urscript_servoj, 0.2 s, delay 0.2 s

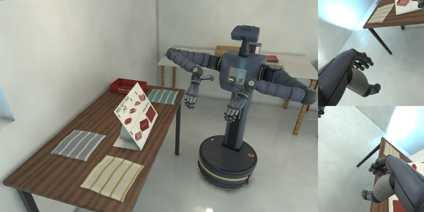R joints 112 47 -108 121 63 -61 69, 528 -124 975, 8 2 -100, 96 26 9, 52, tips 15 13 124, 21 81 125, 4 80 125, -12 81 122, -27 83 109. L joints 89 48 -81 121 58 -75 60, 528 126 975, 9 -2 -100, -96 26 -9, 52, tips 15 -13 124, 21 -80 125, 4 -81 125, -13 -81 121, -28 -83 109. Torso joints 619. Base. Camera 1671 462 1703, -69 -53 -50, -60 80 -1
servoj([1.9505, 0.8243, -1.8786, 2.1098, 1.0988, -1.0613, 1.1982]) # right
rq_move(116) # right
set_thumb([0.015, 0.013, 0.124]) # right
set_index([0.021, 0.081, 0.125]) # right
set_middle([0.004, 0.080, 0.125]) # right
set_ring([-0.012, 0.081, 0.122]) # right
set_little([-0.027, 0.083, 0.109]) # right
servoj([1.5592, 0.8452, -1.4209, 2.1104, 1.0095, -1.3040, 1.0488]) # left
rq_move(117) # left
set_thumb([0.015, -0.013, 0.124]) # left
set_index([0.021, -0.080, 0.125]) # left
set_middle([0.004, -0.081, 0.125]) # left
set_ring([-0.013, -0.081, 0.121]) # left
set_little([-0.028, -0.083, 0.109]) # left
set_torso([0.619])
set_base([0.000, 0.000, 0.0000])

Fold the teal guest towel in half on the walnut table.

servoj([1.9511, 0.8271, -1.8786, 2.1118, 1.0988, -1.0613, 1.1974]) # right
set_index([0.021, 0.080, 0.125]) # right
set_ring([-0.012, 0.082, 0.122]) # right
set_little([-0.028, 0.083, 0.109]) # right
servoj([1.5598, 0.8442, -1.4210, 2.1117, 1.0083, -1.3055, 1.0507]) # left
set_thumb([0.015, -0.013, 0.125]) # left
set_ring([-0.013, -0.080, 0.121]) # left
set_base([0.014, -0.002, -0.2612])
